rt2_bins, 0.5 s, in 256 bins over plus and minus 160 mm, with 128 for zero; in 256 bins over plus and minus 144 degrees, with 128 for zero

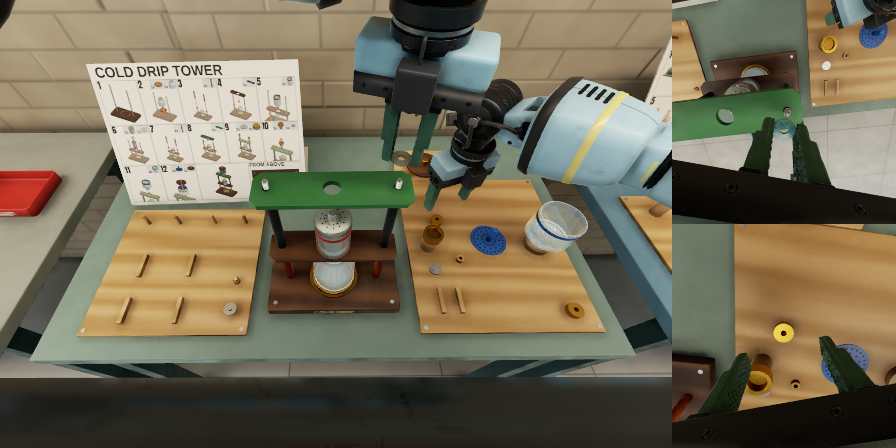R 581 -229 85, 0 1 -100, 35 -94 -1, 73. L 443 -76 336, 0 0 -100, -33 -94 1, 21. Base. Head 0 55. Camera 178 -1 570, 57 0 -82, 0 -100 0

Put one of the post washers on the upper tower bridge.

0 128 128 128 128 128 128 86 129 126 126 128 128 128 219 128 128 128 128 128
